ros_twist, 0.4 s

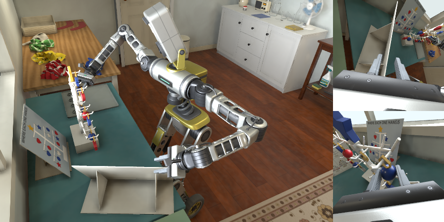R 428 -445 250, 81 41 -42, 45 -89 0, 40. L 433 357 299, 33 -72 -61, -54 -67 51, 36. Base. Camera 833 878 1026, -52 -62 -58, -78 63 2

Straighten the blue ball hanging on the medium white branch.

right_twist: {linear: {x: -0.008, y: 0.003, z: -0.001}, angular: {x: 0.00, y: 0.00, z: 0.00}}
right_gripper: {position: 0.036}
left_twist: {linear: {x: 0.000, y: 0.000, z: 0.000}, angular: {x: 0.00, y: 0.00, z: 0.00}}
left_gripper: {position: 0.036}
cmd_vel: {linear: {x: 0.000, y: 0.000}, angular: {z: 0.000}}
